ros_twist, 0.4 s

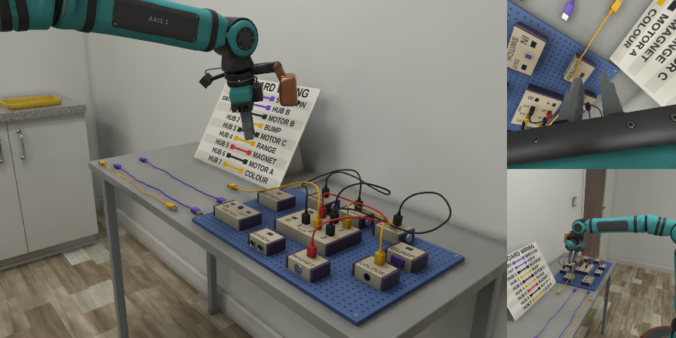R 689 -360 946, 20 -8 -98, 94 31 17, 22. Camera -285 -760 1199, 88 35 -31, 37 -93 0

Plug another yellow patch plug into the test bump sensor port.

twist: {linear: {x: 0.087, y: 0.092, z: -0.089}, angular: {x: 0.36, y: 0.20, z: -0.60}}
gripper: {position: 0.022}
